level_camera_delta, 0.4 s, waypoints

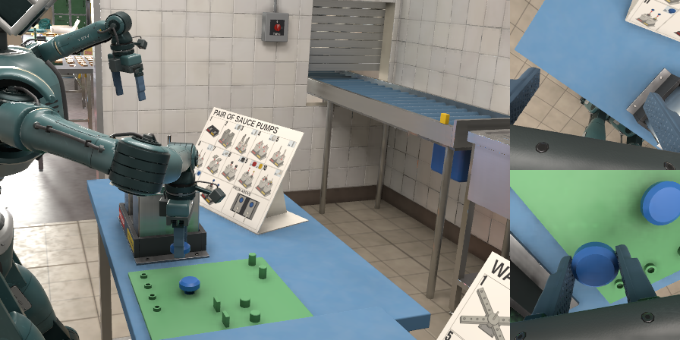R -142 549 1244, 0 100 0, -2 0 -100, 42. L -362 306 1815, 12 99 11, 71 -1 -71, 107. Base. Camera 623, 1 28 96, 100 -4 0

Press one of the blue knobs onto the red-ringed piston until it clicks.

R479415534500500500489 L500500500 B500500500
